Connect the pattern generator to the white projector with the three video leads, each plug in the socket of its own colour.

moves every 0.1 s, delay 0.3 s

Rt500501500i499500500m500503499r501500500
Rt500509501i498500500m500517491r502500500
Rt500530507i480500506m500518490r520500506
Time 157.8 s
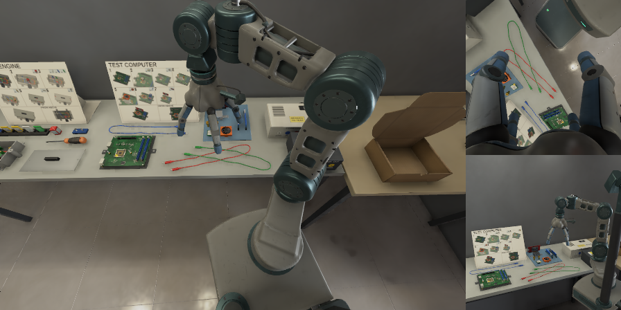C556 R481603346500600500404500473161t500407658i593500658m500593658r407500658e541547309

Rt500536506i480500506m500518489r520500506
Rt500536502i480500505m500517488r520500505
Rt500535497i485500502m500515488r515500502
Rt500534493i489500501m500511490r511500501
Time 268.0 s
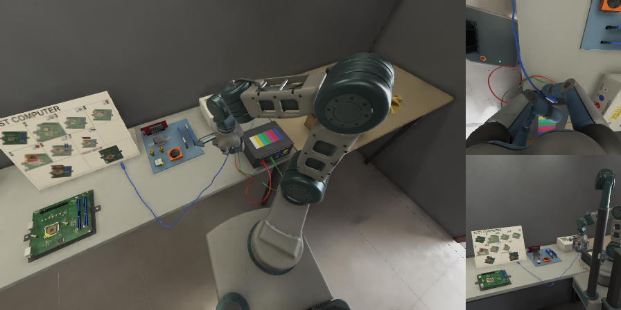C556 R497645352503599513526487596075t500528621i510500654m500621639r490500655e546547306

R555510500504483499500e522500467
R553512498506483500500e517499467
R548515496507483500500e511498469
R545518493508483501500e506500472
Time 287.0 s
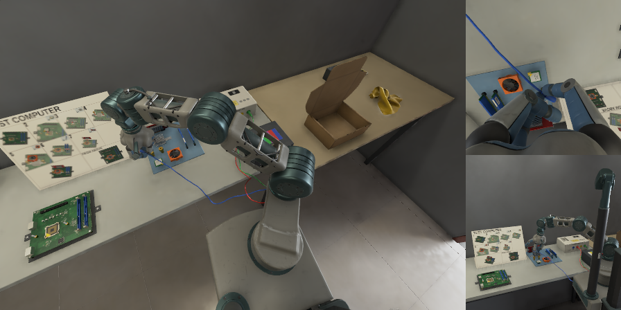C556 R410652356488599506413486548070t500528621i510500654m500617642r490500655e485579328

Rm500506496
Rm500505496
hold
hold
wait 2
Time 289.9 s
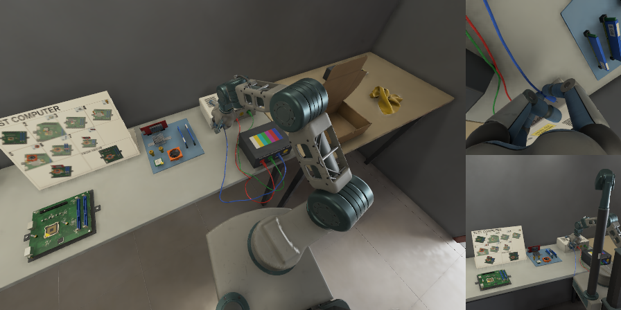C556 R487663402485594530458466584079t500528621i510500654m500626636r490500655e534571329

R507506503
R503503501
hold
hold
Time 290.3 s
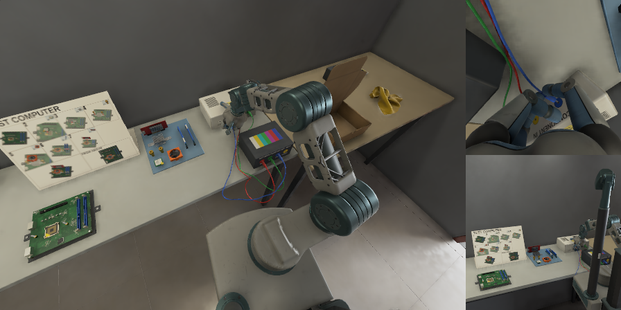C556 R497670407485594532461465585079t500528621i510500654m500626636r490500655e538574331

hold
R498500502
R497501505500499500500
R497501506
R498501506499499500500
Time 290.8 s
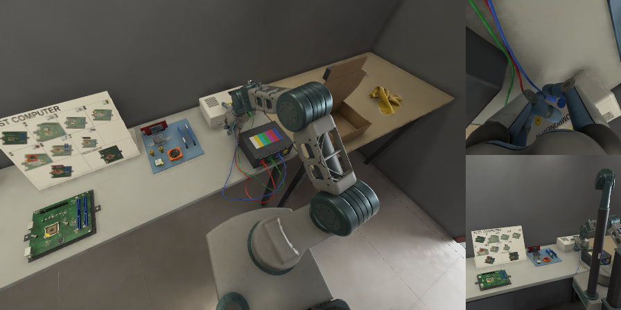C556 R498671407486594532461465585079t500528621i510500654m500626636r490500655e539574332

R498501506
R498502506
R499502506
R500502505
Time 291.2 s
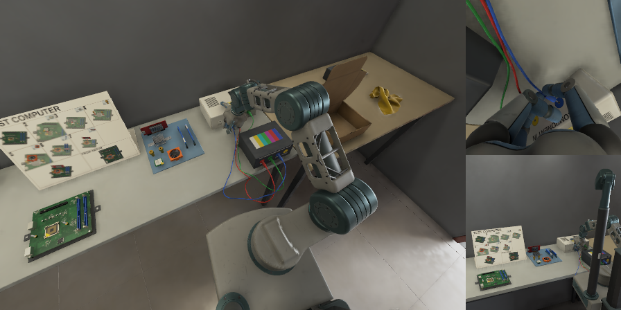C556 R497671409485594531460466585079t500528621i510500654m500626636r490500655e538575334

R499501504
R498499503
hold
R499499501
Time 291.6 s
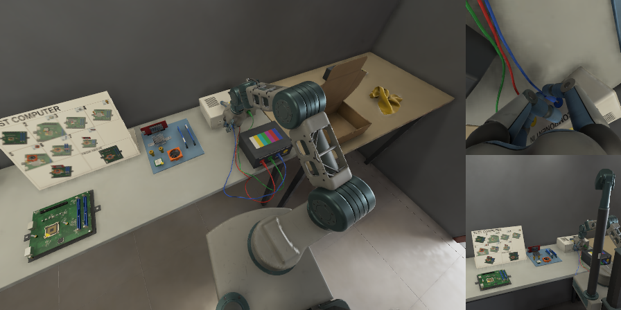C556 R497672412485594530460466585079t500528621i510500654m500626636r490500655e537576336

R499498501
R499498502
hold
hold
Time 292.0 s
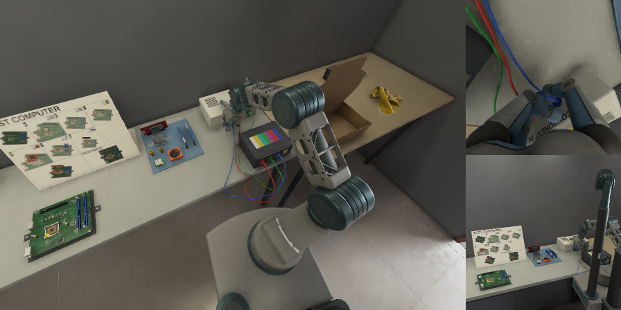C556 R496672412485594531460466585079t500528621i510500654m500626636r490500655e537577337

hold
R498500502
R498500504
R497500505
R497500506
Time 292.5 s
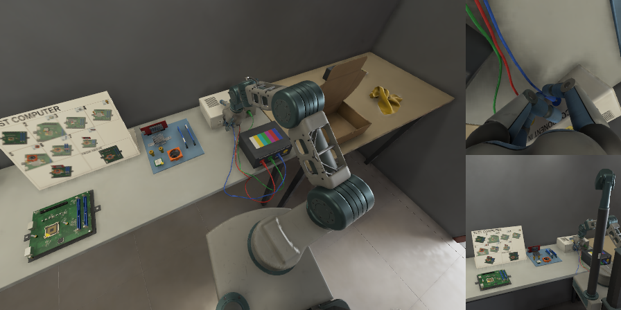C556 R496671413485594530460466585079t500528621i510500654m500626636r490500655e537577337

R497499506
R496499507501500500500
R495499508
R495499508
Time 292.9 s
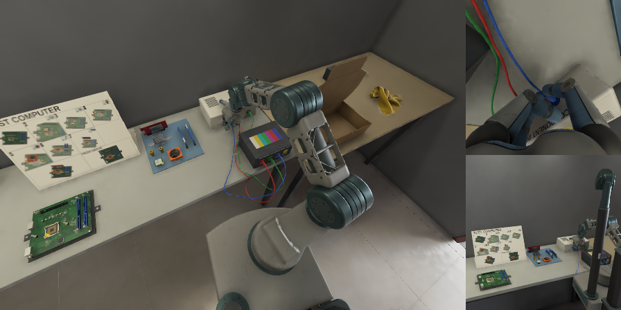C556 R496671414485594530460467585079t500528621i510500654m500626636r490500655e536577338

hold
hold
hold
R499500503
